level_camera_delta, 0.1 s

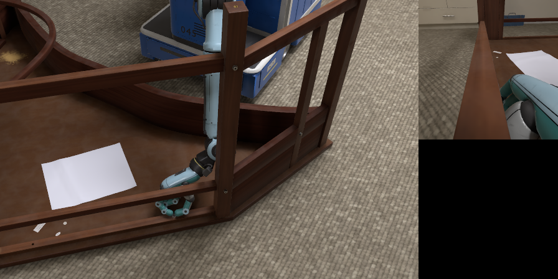R -85 1247 859, -5 83 -56, -100 0 9, 0, tips 20 43 129, 22 65 130, 8 54 74, -12 51 67, -26 49 61. Camera 1287, 2 72 69, 100 -2 0

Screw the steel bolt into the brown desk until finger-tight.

R500500500500498500500t500499500i500501500m500499501r500500500l501499501
